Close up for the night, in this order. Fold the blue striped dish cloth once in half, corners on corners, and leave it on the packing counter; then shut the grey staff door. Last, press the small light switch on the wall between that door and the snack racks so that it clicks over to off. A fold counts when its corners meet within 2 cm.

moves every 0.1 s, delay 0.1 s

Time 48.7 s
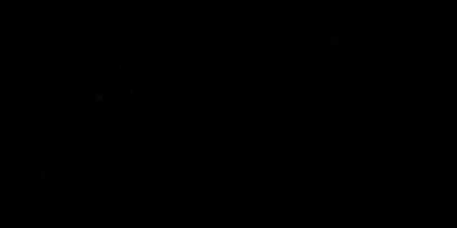C566 R536704221487593534594500534059e562620148 L399622302463533587592500539060e443627198 E500566

hold
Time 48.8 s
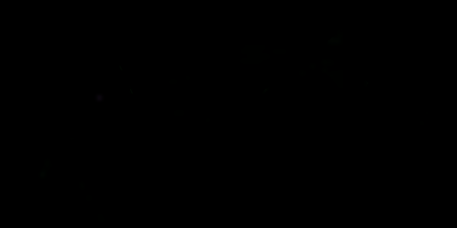C566 R536704221487593534594500534059e562620148 L399622302463533587592500539060e443627198 E500566

done
